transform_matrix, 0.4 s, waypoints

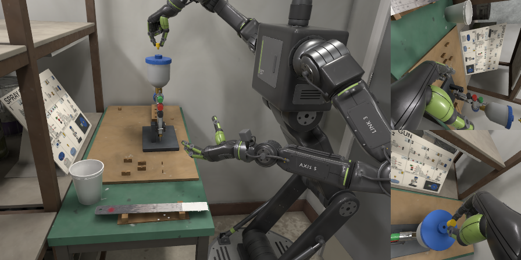R 448 -227 399, 0 0 -100, 87 -49 0, 4, tips 16 34 124, 16 60 125, 7 46 62, -10 43 56, -22 41 51. L 335 105 177, 37 -89 28, -76 -11 64, 96, tips 15 13 123, 21 -106 124, 4 -107 125, -13 -107 122, -28 -104 102. Base. Camera 488 898 534, -16 -90 -40, -99 15 4
right matrix: 0.486 0.874 -0.002 0.448 0.874 -0.486 0.003 -0.227 0.002 -0.003 -1.000 0.399; gripper: 0.004; thumb: 0.016 0.034 0.124; index: 0.016 0.060 0.125; middle: 0.007 0.046 0.062; ring: -0.010 0.043 0.056; little: -0.022 0.041 0.051
left matrix: 0.539 -0.758 0.367 0.335 0.450 -0.110 -0.886 0.105 0.712 0.642 0.282 0.177; gripper: 0.096; thumb: 0.015 0.013 0.123; index: 0.021 -0.106 0.124; middle: 0.004 -0.107 0.125; ring: -0.013 -0.107 0.122; little: -0.028 -0.104 0.102
base: 0.000 0.000 0.000

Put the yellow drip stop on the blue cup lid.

right matrix: 0.485 0.874 0.020 0.446 0.874 -0.485 0.033 -0.227 0.038 0.001 -0.999 0.390; gripper: 0.000; thumb: 0.015 0.042 0.122; index: 0.017 0.052 0.122; middle: 0.007 0.046 0.063; little: -0.021 0.041 0.051
left matrix: 0.539 -0.758 0.367 0.335 0.447 -0.112 -0.888 0.105 0.714 0.642 0.278 0.177; gripper: 0.095; thumb: 0.015 0.013 0.122; index: 0.021 -0.107 0.123; ring: -0.012 -0.106 0.122; little: -0.028 -0.105 0.103
